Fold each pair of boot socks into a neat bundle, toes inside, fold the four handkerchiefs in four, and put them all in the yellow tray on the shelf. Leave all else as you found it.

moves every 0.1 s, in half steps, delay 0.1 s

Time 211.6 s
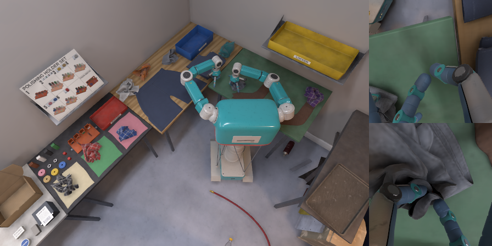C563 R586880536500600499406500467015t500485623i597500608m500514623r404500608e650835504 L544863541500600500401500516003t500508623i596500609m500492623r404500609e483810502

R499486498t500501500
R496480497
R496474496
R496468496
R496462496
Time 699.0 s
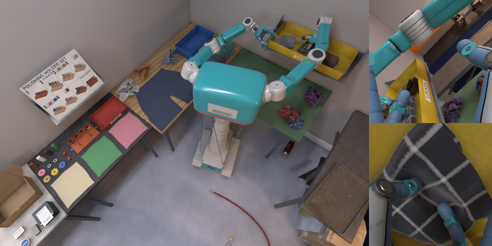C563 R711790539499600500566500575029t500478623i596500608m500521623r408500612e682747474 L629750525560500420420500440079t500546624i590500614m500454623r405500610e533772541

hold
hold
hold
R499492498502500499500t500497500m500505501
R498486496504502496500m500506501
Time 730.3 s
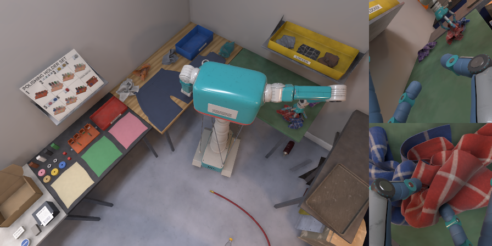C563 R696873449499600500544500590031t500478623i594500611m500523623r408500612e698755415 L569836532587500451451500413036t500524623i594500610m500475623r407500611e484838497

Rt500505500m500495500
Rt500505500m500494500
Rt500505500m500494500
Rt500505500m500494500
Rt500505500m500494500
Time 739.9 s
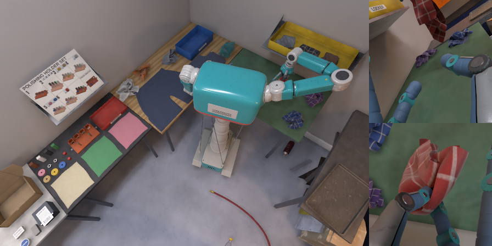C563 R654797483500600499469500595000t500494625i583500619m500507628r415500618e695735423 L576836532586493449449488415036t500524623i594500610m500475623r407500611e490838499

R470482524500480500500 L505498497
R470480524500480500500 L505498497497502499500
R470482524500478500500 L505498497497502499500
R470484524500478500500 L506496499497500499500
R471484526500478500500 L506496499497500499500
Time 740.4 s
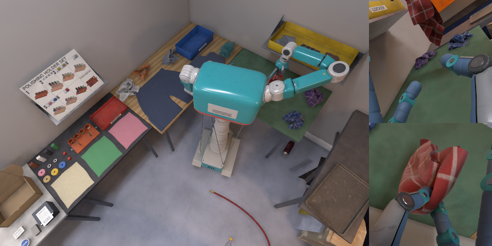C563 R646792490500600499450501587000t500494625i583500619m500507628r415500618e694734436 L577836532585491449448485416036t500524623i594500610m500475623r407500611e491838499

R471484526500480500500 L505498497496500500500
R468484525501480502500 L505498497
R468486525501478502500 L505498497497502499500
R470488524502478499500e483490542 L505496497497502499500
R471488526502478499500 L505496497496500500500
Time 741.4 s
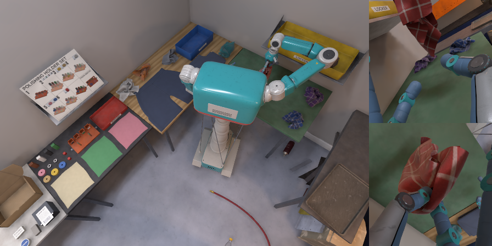C563 R630787504500600499421501562000t500494625i583500619m500507628r415500618e686732459 L581835531585487449447481417036t500524623i594500610m500475623r407500611e494837499

R468492525501480502500 L506496499
R469494527501478502500 L508496498497500499500
R469494527500478500500 L509498496497500499500
R468494525502478499500 L507498496496500500500
R466494526502480499500 L507496496496500500500
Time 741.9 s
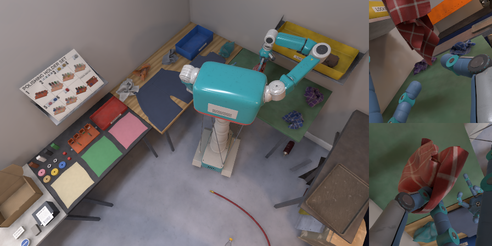C563 R621786512500600499410500543000t500494625i583500619m500507628r415500618e680732470 L583835531585485449447478418036t500524623i594500610m500475623r407500611e496837499

R466494526500480500500 L507496496497500499500
R469494527500480500500e471496530 L507498496497500499500
R470496524500480500500 L508498498497500499500
R472496521500482500500 L507496496497500499500
R479496517501486502500 L505496497
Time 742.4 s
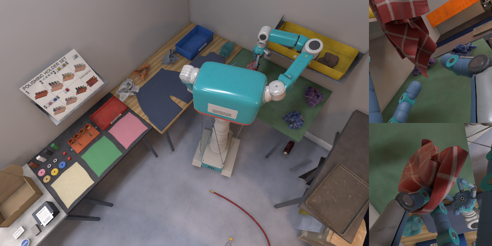C563 R613785519500600499404501527000t500494625i583500619m500507628r415500618e673732479 L585835531584483449447476419036t500524623i594500610m500475623r407500611e497837499

R486498512501490502500 L504498498
R491498504500494500500
hold
R497496499
hold
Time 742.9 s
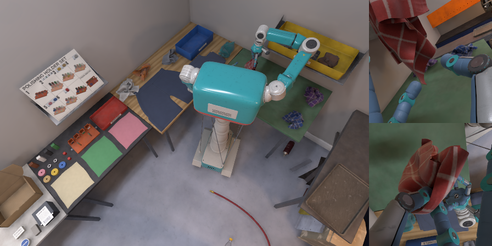C563 R609785522500600499402500519000t500494625i583500619m500507628r415500618e670733482 L586835530584482449446475419036t500524623i594500610m500475623r407500611e498837499

hold
hold
hold
hold
L498498496
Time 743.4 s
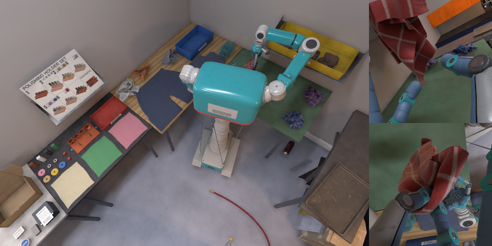C563 R609785522500600499402500519000t500494625i583500619m500507628r415500618e670733482 L586835530584482449446475419036t500524623i594500610m500475623r407500611e498837499

hold
L499498498498502501500
hold
L499498498500500500500
L499498498
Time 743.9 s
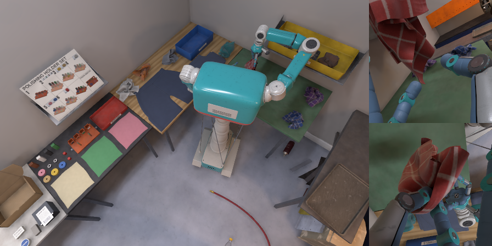C563 R609785522500600499402500519000t500494625i583500619m500507628r415500618e670733482 L586835530584482449446474420036t500524623i594500610m500475623r407500611e498837499

hold
hold
hold
hold
hold
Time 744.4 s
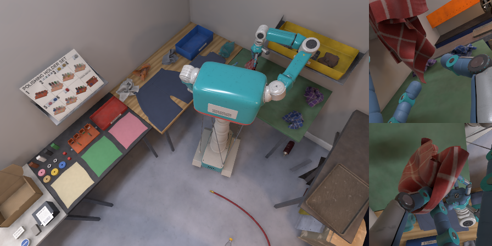C563 R609785522500600499402500519000t500494625i583500619m500507628r415500618e670733482 L585835530584482449446475420036t500524623i594500610m500475623r407500611e498837499

hold
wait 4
L503498501
L505500502503500501500
L510500506504500504500e511494508
L515502508508500507500
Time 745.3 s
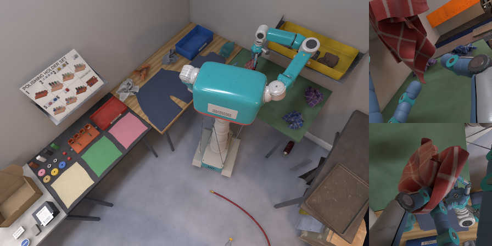C563 R609785522500600499402500519000t500494625i583500619m500507628r415500618e670733482 L586835531584482449446475420036t500524623i594500610m500475623r407500611e499837499

L521504512510500511500
L526508512511500512500
L525506510513500512500
L525502505513500512500
L525500501512500510500
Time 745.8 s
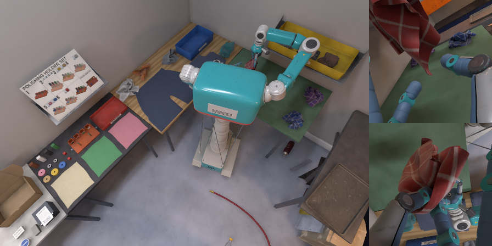C563 R609785522500600499402500519000t500494625i583500619m500507628r415500618e670733482 L592838534585495448448478417036t500524623i594500610m500475623r407500611e502834504

L523498497508500507500
L523498493
L526496489501500502500
L526496485
L526496485
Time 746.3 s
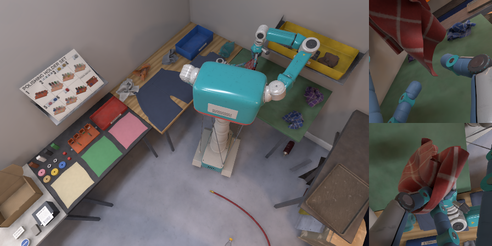C563 R609785522500600499402500519000t500494625i583500619m500507628r415500618e670733482 L599838533585503448450479416036t500524623i594500610m500475623r407500611e505833507

L523496484
L519496484
L512498487
L505498493
hold
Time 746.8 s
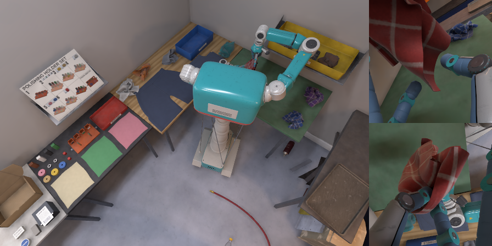C563 R609785522500600499402500519000t500494625i583500619m500507628r415500618e670733482 L605838529585503448450479416036t500524623i594500610m500475623r407500611e508832505

L501496497
hold
hold
hold
hold
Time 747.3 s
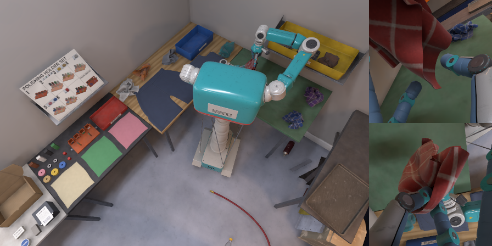C563 R609785522500600499402500519000t500494625i583500619m500507628r415500618e670733482 L605838529585503448450479416036t500524623i594500610m500475623r407500611e508832505

hold
L500498500t500495500i502500498m500505500
hold
L501498502t500495500m500505500
Lt500495500m500505500
L500496500t500495500m500505500
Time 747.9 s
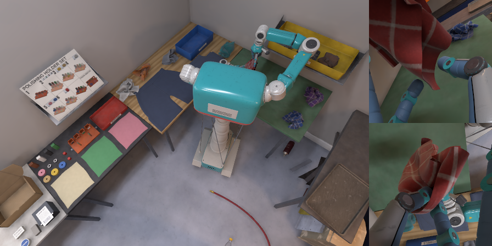C563 R609785522500600499402500519000t500494625i583500619m500507628r415500618e670733482 L605838529585503448450479416027t500520623i594500610m500479623r407500611e509832506

L500496500t500495500m500505500
L501496502t500495500m500505500
Lt500495500m500505500
L501498502501498502500t500495500m500506500
Lt500495500m500506500
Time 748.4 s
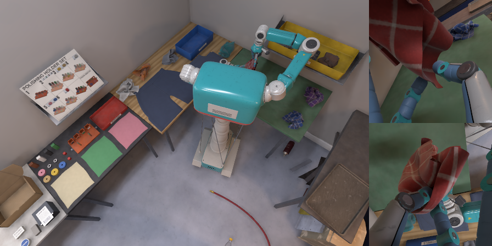C563 R609785522500600499402500519000t500494625i583500619m500507628r415500618e670733482 L605838530585503448450479416014t500513623i594500610m500486623r407500611e509832506

L500498500t500495500m500506500
Lt500495500m500506500
L503496501t500495500m500506500
Lt500495499m500508501
L501496502t500493499m500509500
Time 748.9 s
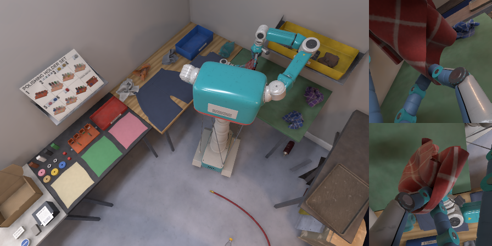C563 R609785522500600499402500519000t500494625i583500619m500507628r415500618e670733482 L606838531586504449451479416000t500506624i594500610m500493625r407500611e509832506

Lt500494497i502500498m500510495
Lt500489494i499500500m500519491r499500499
Lt500485490i497500502m500526486r502500502
Lt500485491i495500504m500526486r505500504
Li496500503r505500504
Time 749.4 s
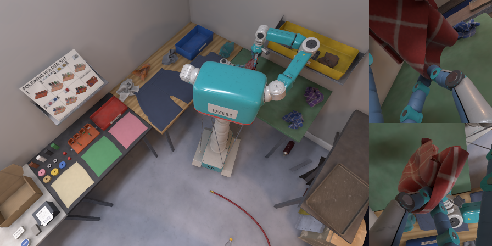C563 R609785522500600499402500519000t500494625i583500619m500507628r415500618e670733482 L606838531586504449451479416000t500504624i591500613m500495627r408500612e509831507

Li497500502r505500504
hold
Lr503500502
Li501500499
R501498497
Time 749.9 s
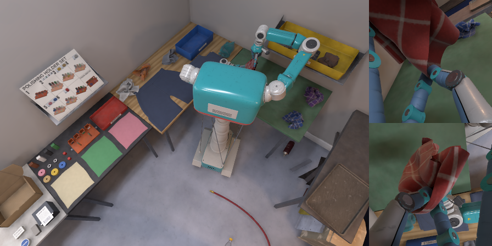C563 R609785522500600499402500519000t500494625i583500619m500507628r415500618e670733482 L606838531586504449451479416000t500504625i583500619m500496627r414500617e509831507

R503498496 L499496498503500501500r501500501
R505500493500502500500 L498494501504500503500r502500501
R512504487500506500500 L495490503508500507500r501500501
R518506482502510499500 L493484504510500511500
R522508478502512499500 L489480505514502515500r498500498e489496514
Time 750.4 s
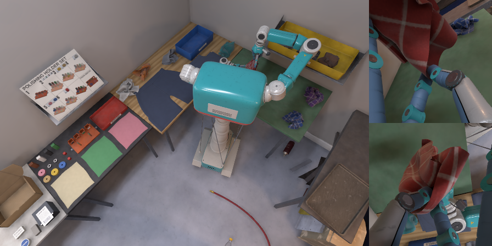C563 R611786520500600499402500522000t500494625i583500619m500507628r415500618e671733481 L605837532586509449451481415000t500504625i581500620m500496627r418500619e508831508

R527512473500514500500 L487476506516502519500
R529514472500516500500 L488472508519502520500
R527512473500518500500 L488472508520502521500
R525512474500518500500 L489472505520502521500
R524514477500516500500 L489472505520502521500
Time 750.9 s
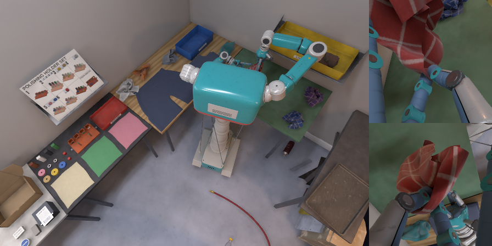C563 R618789515500600500406500535000t500494625i583500619m500507628r415500618e678734474 L603832533582530450453485413000t500504625i581500620m500496627r420500620e505829514

R522514478500516500500 L491470504518502522500
R521512480500516500500 L491470504517502521500
R520512481500518500500 L491468504517502521500
R517514480500518500500 L491468504518502522500
R517514480500518500500 L493468504518502522500
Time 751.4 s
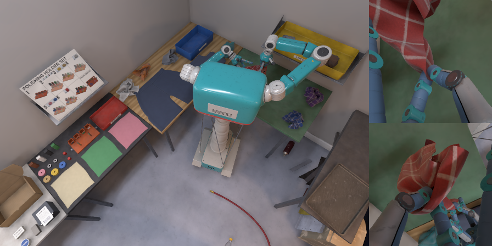C563 R625794509500600500414500551000t500494625i583500619m500507628r415500618e683736468 L600824535571555457454491412000t500504625i581500620m500496627r420500620e503822524

R516512483500516500500 L493468504518502522500e516466532
R515512486500516500500 L496466500518504522500e522464529
R513514487500518500500 L496466497518504522500
R510514488500518500500 L498466496516504523500
R508514489500518500500 L498466496516504523500
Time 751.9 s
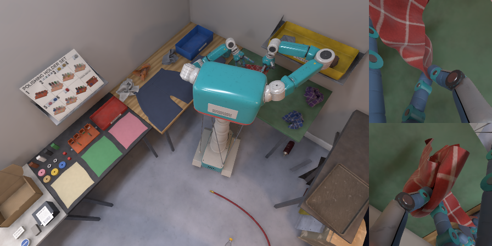C563 R628798506500600500422500563000t500494625i583500619m500507628r415500618e687737463 L598817535558574465453496412000t500504625i581500620m500496627r420500620e508813533

R509514491500518500500e504502491 L498464496516504523500
R509516491500520500500e504500491 L497464495518504522500e526446529
R506514490502520499500 L499464494518504522500e521436532
R506514490502518499500 L497464495516504523500e519426533
R505514493500518500500 L497462495515504521500e522422529
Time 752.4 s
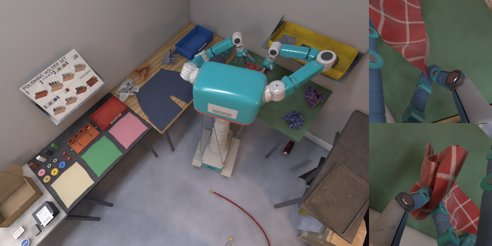C563 R631803503500600500435500576000t500494625i583500619m500507628r415500618e688738460 L598808535537590478450499414000t500504625i581500620m500496627r420500620e515798541

R505514493500520500500 L499460494515502521500e523422524
R504514494500522500500 L501458493515502521500e529420517
R504514494500524500500 L503456492513500522500e532418511
R504512494500524500500 L504454489513500522500e536416504
R504512494500524500500 L505454488513500521500e533418499
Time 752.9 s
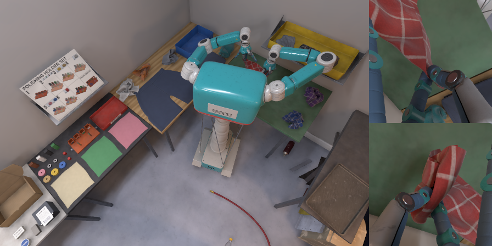C563 R632808502500600500452500588000t500494625i583500619m500507628r415500618e689740459 L597798533517598490448500414000t500504625i581500620m500496627r420500620e522776546

R503510496500520500500 L505460488511500517500e529428495
R503508496500516500500 L506466490509500513500e525434492
R501504497500512500500 L504476494505500511500e517452494
R499502498500508500500 L502484495503500505500e509466496
L500492496e504488498
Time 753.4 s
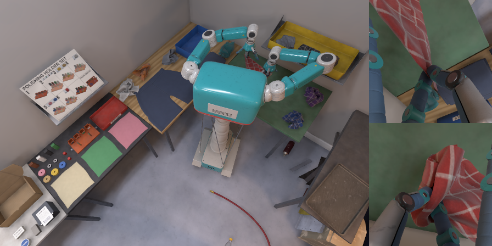C563 R633811501500600500467500594000t500494625i583500619m500507628r415500618e690741459 L599790531503600498448500414000t500504624i581500620m500496627r420500620e529758545

L499494498
hold
hold
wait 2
R499500498502504499500t500517490i503500498m500472484 L499498498501500502500
R497500499502508499500t500504495i507500495m500489493r496500497
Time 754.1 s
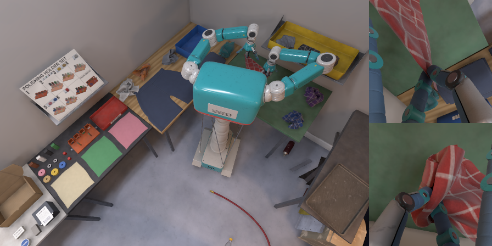C563 R633811502500600500467500595000t500494625i583500619m500507628r415500618e690741459 L599790531504600498448500414000t500504624i581500620m500496627r420500620e529756545

R496502497500510500500t500487499i511500492m500509496r491500493
R496502500500510500500t500482499i509500493m500519497r491500493
R496502500500510500500t500481499m500525497r492500494
R496502500500508500500t500490499m500515498r494500495
R497502499500508500500t500497500i503500497m500505499
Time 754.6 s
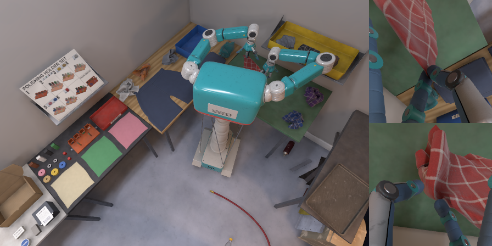C563 R632812502500600500476500597028t500478624i591500613m500520624r407500612e689742460 L599790531503600498448500414000t500504624i581500620m500496627r420500620e529756545

R497502499500510500500 L499496498
R497502499500510500500t500501500i502500498
R497502499500508500500i503500498
R497500499
R497498499500502500500
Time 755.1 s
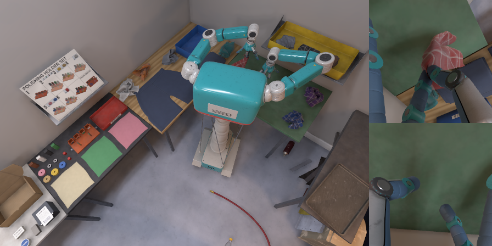C563 R632813502500600500484500599036t500475623i590500614m500525623r404500609e689743461 L599790531503600498448500414000t500504624i581500620m500496627r420500620e529756545

Ri503500497
Ri503500497
Ri503500497
Ri505500496
hold
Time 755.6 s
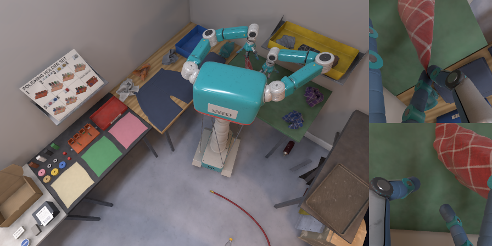C563 R632813502500600500485500599036t500475623i591500613m500525623r404500609e689743461 L599790531503600498448500414000t500504624i581500620m500496627r420500620e529756545

R501498497503500501500
R501498497502502504500
R502500495503504505500
R504502494505508511500
R506506490506510517500
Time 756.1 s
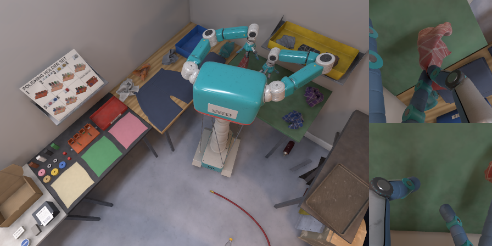C563 R632813502498600501485499599036t500475623i596500609m500525623r404500609e690743459 L599790531503600498448500414000t500504624i581500620m500496627r420500620e529756545

R508510489507514523500
R507510487509516527500
R505512488511516526500
R506514490511516526500
R504514491510516529500
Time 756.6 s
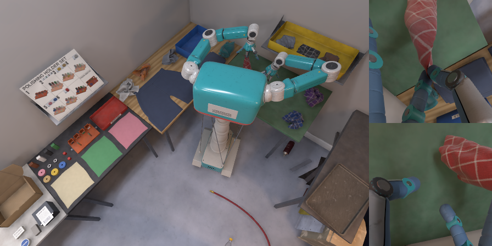C563 R633816500480598509498490599036t500475623i596500609m500525623r404500609e695747445 L599790531503600498448500414000t500504624i581500620m500496627r419500620e529756545

R503516492510516529500
R501516493512516528500
R497516495512518528500
R496518496510518529500
R496520496510516529500
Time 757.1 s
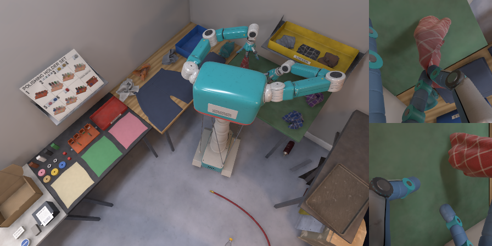C563 R634821499457587525519481596036t500475623i596500609m500525623r404500609e698750431 L599790531503600498448500414000t500504624i581500620m500496627r419500620e529756545

R496522497510516529500
R495522498511518526500
R492522497511518526500
R492522497510516529500
R493524499510516529500
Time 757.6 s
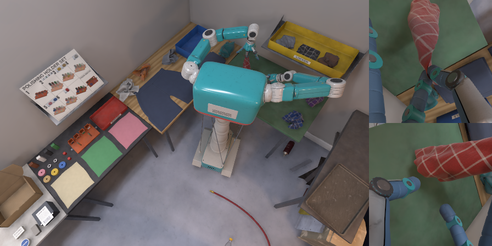C563 R632828499442571541539480590036t500475623i596500609m500525623r404500609e699755424 L599790531503600498448500414000t500504624i581500620m500496627r419500620e529756545

R491524500512518528500
R489522501511518526500
R488520504511516526500
R487520505512516528500
R486520503512516528500
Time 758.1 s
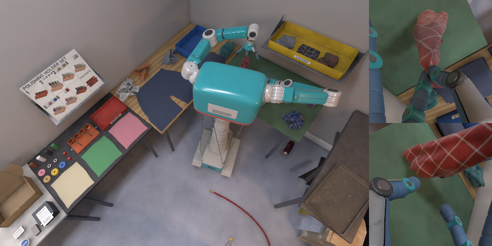C563 R630834500434550556557484581036t500475623i596500609m500525623r404500609e698772416 L599790531503600498448500414000t500504624i581500620m500496627r419500620e529756545

R484520504512518528500
R481518507509518527500
R482518509509516527500
R483516511510514524500
R486514507508514521500e434582462
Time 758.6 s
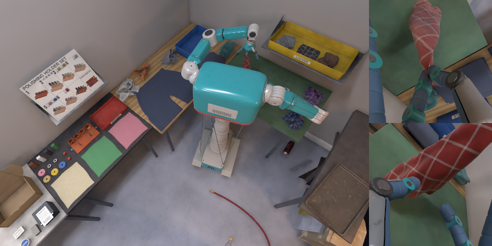C563 R626839502434527570572493570036t500475623i596500609m500525623r404500609e687798402 L599790531503600498448500414000t500504624i582500620m500496627r419500620e529756545

R487510506506512517500
R490506503505508511500
R494502501503504505500
hold
hold
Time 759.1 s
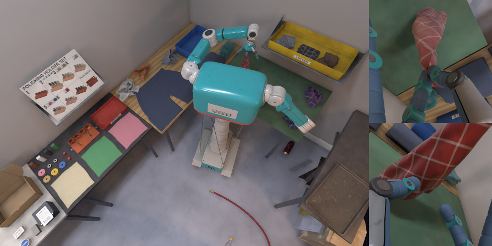C563 R624842504438514577578499563036t500475623i596500609m500525623r404500609e675813396 L598790531503600498448500414000t500504624i582500620m500496627r419500620e529756545

hold
hold
hold
hold
hold
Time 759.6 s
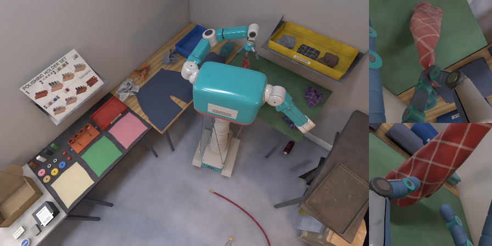C563 R624842504438514577578500562036t500475623i596500609m500525623r404500609e675813396 L599790531503600498448500414000t500504624i582500620m500496627r419500620e529756545

hold
hold
hold
hold
hold
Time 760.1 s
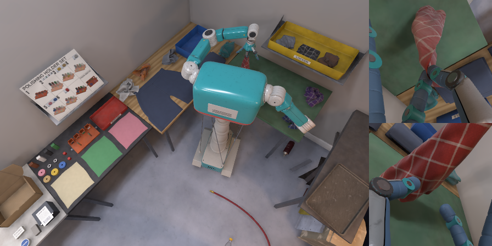C563 R623842504438514577578500563036t500475623i596500609m500525623r404500609e675813396 L599790531503600498448500414000t500504624i582500619m500496627r419500620e529756545

hold
hold
hold
hold
hold
